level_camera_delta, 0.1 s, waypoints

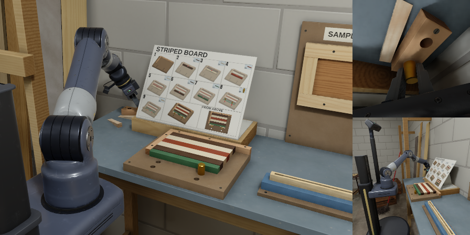R -149 554 1490, 48 87 15, -30 1 95, 21. Base. Camera 601, 1 38 93, 100 -2 0

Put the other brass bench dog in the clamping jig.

R501497499501500500479 B500500500
